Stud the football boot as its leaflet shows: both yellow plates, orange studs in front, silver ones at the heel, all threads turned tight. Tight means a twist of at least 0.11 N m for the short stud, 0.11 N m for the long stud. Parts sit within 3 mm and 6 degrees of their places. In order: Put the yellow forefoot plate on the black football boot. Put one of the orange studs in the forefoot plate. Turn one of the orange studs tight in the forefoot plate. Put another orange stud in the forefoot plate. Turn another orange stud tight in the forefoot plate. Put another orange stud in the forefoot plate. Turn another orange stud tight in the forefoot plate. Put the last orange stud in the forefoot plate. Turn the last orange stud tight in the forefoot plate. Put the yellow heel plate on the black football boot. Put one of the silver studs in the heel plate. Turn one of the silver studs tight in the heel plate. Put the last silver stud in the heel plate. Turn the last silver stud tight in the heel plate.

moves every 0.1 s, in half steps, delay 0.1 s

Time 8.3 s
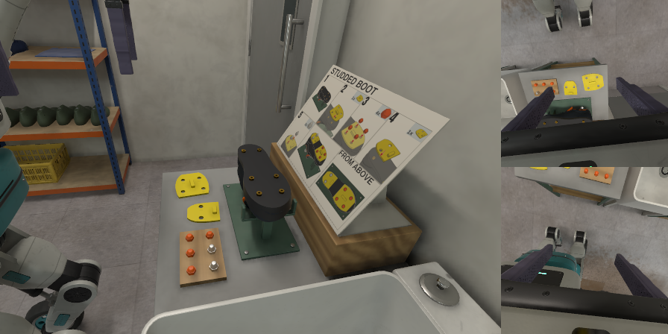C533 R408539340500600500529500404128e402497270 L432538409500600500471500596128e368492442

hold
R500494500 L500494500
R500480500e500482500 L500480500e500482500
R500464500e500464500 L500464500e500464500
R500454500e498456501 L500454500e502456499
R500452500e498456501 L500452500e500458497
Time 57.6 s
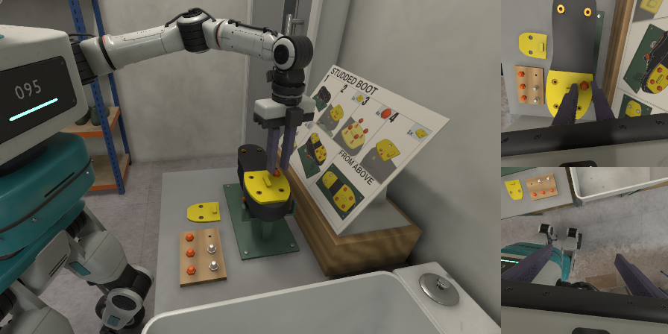C533 R426524298500600500489500401128e390491242 L521589388500600500583500556027e466521440

L500500500500392500500
L500500500501392502500e497490495
L500500500500392500500
L500500500500392500500e497486495
L500500500498392501500
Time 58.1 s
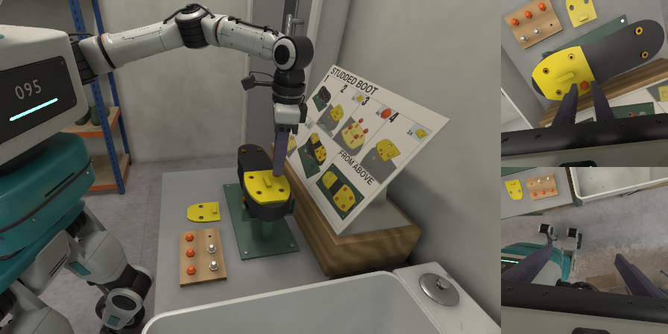C533 R426524298500600500489500401128e390491242 L521589388500600500494500600027e465518439

L500500500498392501500
L500500500500392500500e497486495
L500500500500394500500
L500498500500394500500
L500500500500392500500e495486493
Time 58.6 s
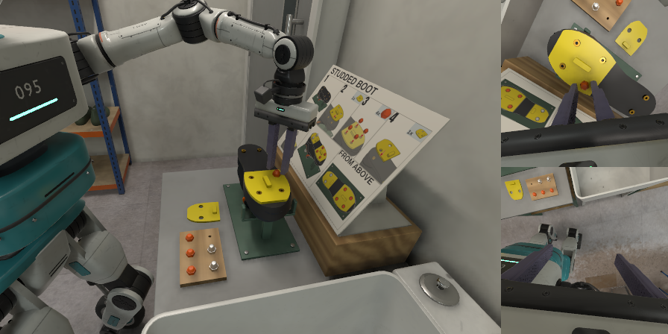C533 R426524298500600500489500401128e390491242 L521589388500600500411500545027e465515437

L500500500500392500500
L499502498500398500500
L500510500500424500500e499494496
L500518500500456500473e500498497
L500514500500482500500
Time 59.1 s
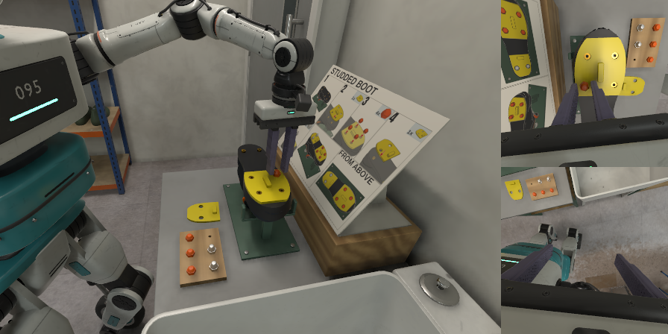C533 R426524298500600500489500401128e390491242 L521590388500600500408500461027e464512436

L500506500500496500500
hold
hold
hold
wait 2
L500500500500546500500
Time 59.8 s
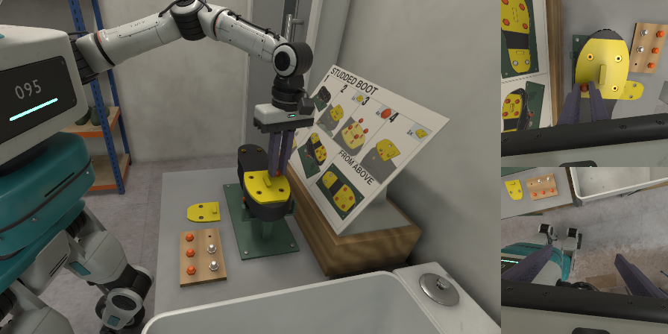C533 R426524298500600500489500401128e390491242 L521592388500600500410500457017e464513436

L500500500500594500500e502510506
L500500500500608500500
L500500500500608500500
L500500500500608500500e502510506
L500500500498608501500
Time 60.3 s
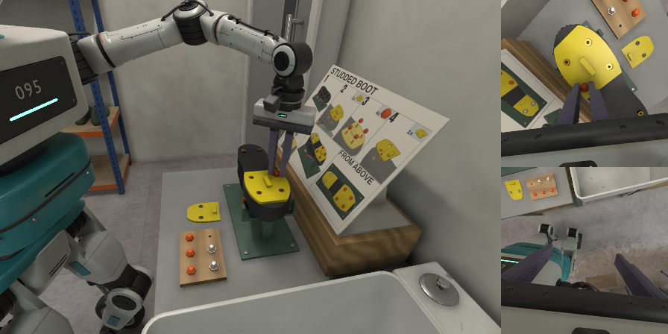C533 R426524298500600500489500401128e390491242 L521592388500600500409500542017e465516437

L500500500500610500500
L500500500500610500500e501508504
L500500500500608500500
L500500500500608500500
L500500500500610500500e502510503
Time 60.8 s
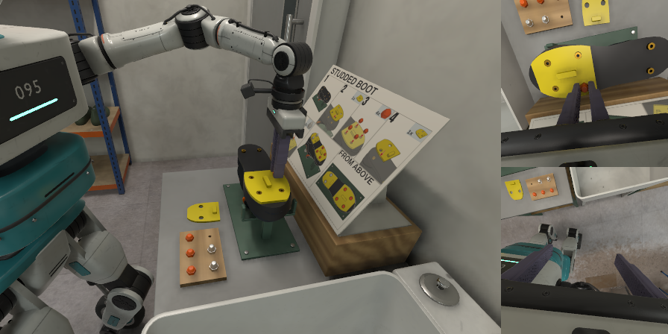C533 R426524298500600500489500401128e390491242 L521592388500600500491500600017e466519439

L500500500500610500500
L500500500500608500500
L500500500500608500500e501506502
L500500500500610500500
L500500500500610500500
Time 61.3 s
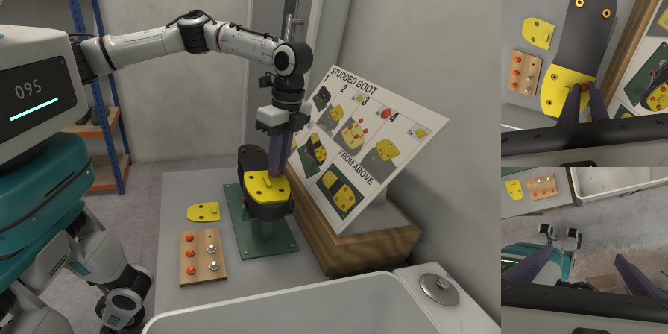C533 R426524298500600500489500401128e390491242 L521592388500600500582500557017e466522439

L500500500500608500500e500506503
L500500500499608498500
L500500500499610498500
L500500500500610500500e500508503
L500500500500610500500
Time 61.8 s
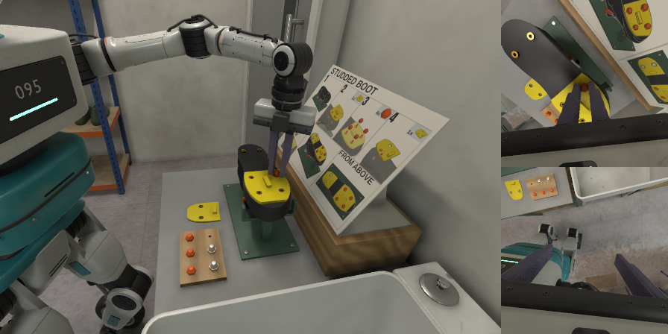C533 R426524298500600500489500401128e390491242 L521592388500600500590500457017e467524440

L500500500500608500500e502504499
L500500500500608500500
L500500500500602500500
L500500500500564500500
L500500500500524500500
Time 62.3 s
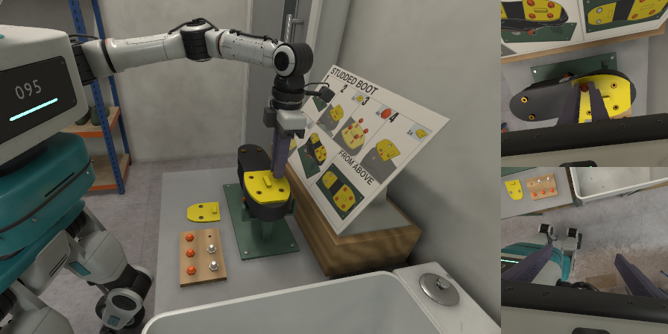C533 R426524298500600500489500401128e390491242 L521592388500600500516500401017e467526440

hold
hold
L500500500500502500510
L500500500500502500507
hold
hold
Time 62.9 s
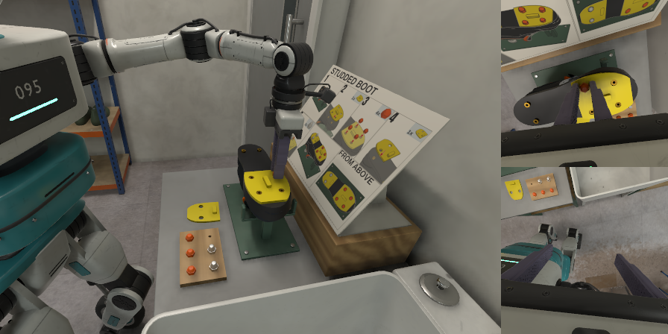C533 R426524298500600500489500401128e390491242 L521592388500600500511500401026e467527440

L499498498
L495478496e496484501
L487458492500498500508e493470500
L464458477500484500500
L439470460500464500500
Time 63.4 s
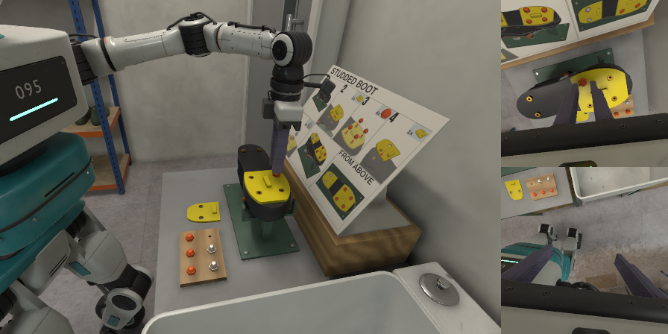C533 R426524298500600500489500401128e390491242 L519586386500600500513500401024e466523440

L423480447500438500500e490468503
L413488440500416500500e489462495
L411500441498406501500e493470490
L412512442498404501500e497478482
L415526443500404503500e500482476
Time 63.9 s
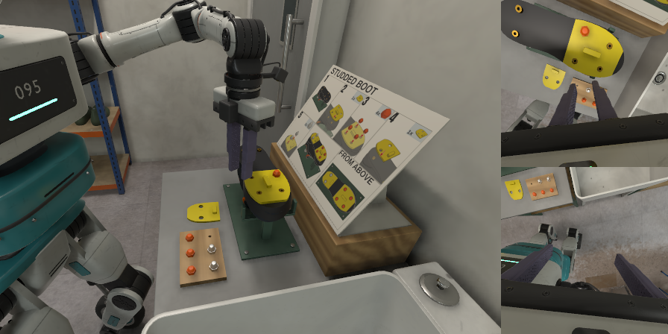C533 R426524298500600500489500401128e390491242 L496583371501600500574499433032e464515440

L418542443500402503500e502486469
L424558449498400501500e504492465
L435576458498398501500e508502463
L448592466498398501500e511512457
L465604476498404501500e514524461
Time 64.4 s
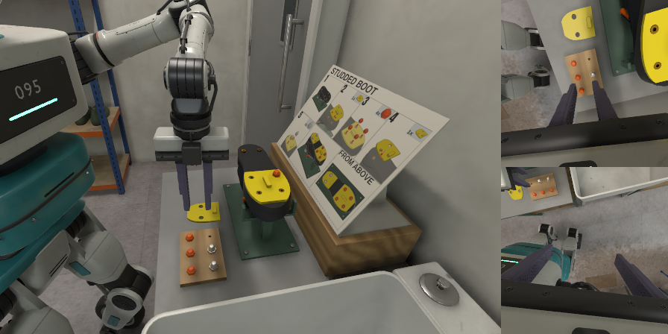C533 R426524298500600500489500401128e390491242 L475599358501600500598499522032e465512431

L481600487498418501500e513530466
L491580494498448501500e511530477
L498556497498476501500e509526489
L500528500
hold
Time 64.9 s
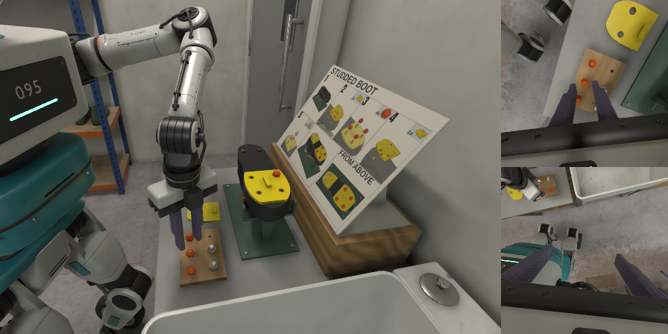C533 R426524298500600500489500401128e390491242 L471621355500600500573500568032e468519422

hold
hold
L502516499500498500500
L502530499
L500530500
L502524499
